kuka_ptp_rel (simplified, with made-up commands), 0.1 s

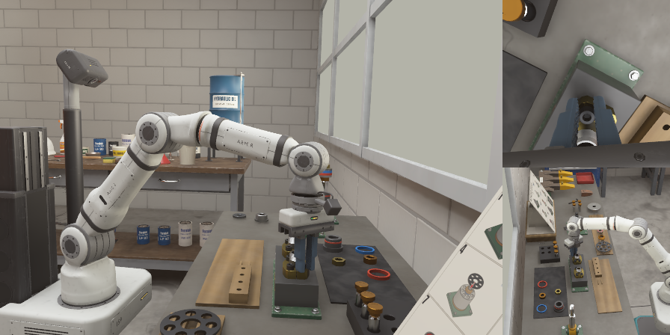R joints 15 34 68 0 77 36, 665 -162 92, 1 0 -100, -77 -63 -1, 16. Torso joints 277. Base. Camera 679 -957 397, -16 98 -13, 99 17 2

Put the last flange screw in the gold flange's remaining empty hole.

PTP_REL {A1 -0.06, A2 0.10, A3 -0.17, A4 0.01, A5 0.09, A6 -3.44}
GRIP(30.6)
